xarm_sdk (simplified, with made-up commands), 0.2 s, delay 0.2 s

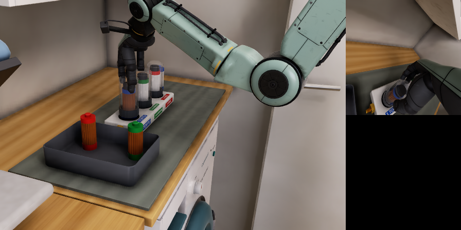R 668 57 154, 0 2 -100, 85 -53 -1, 62, tips 20 16 148, 31 97 150, 8 97 150, -13 48 80. Camera -35 692 474, 59 -70 -41, -75 -66 4
arm.set_servo_cartesian([668.0, 57.4, 154.5, -179.7, -1.0, 57.8])
arm.set_gripper_position(456)
arm.move_thumb(19.9, 16.0, 148.3)
arm.move_index(30.5, 97.0, 149.9)
arm.move_middle(8.2, 96.8, 149.8)
arm.move_ring(-13.5, 48.1, 79.8)

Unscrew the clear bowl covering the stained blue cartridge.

arm.set_servo_cartesian([668.3, 57.6, 153.8, -179.8, -0.1, 20.1])
arm.set_gripper_position(455)
arm.move_thumb(20.2, 16.1, 148.7)
arm.move_index(30.8, 97.6, 149.9)
arm.move_middle(8.2, 96.9, 149.8)
arm.move_ring(-13.5, 48.1, 79.9)
